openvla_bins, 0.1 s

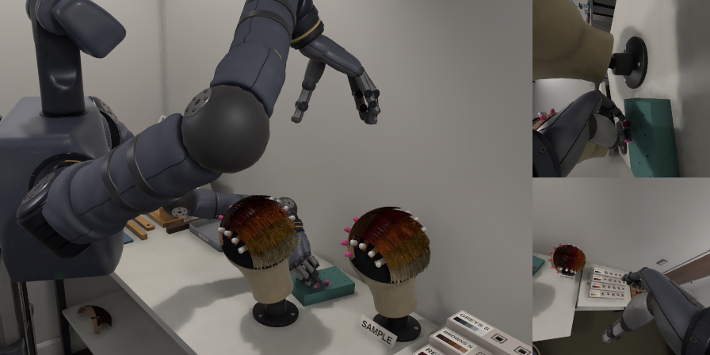R 108 -102 921, -3 93 36, 98 -4 20, 96, tips 15 -12 123, 21 106 124, 4 106 125, -13 107 122, -28 104 102. L 133 283 1509, 65 76 4, 33 -33 88, 5, tips 15 -32 124, 15 -62 125, 6 -43 74, -10 -40 66, -21 -39 60. Base. Camera 849, 3 -93 -36

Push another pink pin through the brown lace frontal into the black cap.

128 128 128 128 128 128 255 128 128 128 128 128 128 128 128 128 128 128 128 128 128 128 128 128 128 128 128 128 6 128 125 128 128 131 128 128 128 128 128 128 128 128 128 128 128 128 128
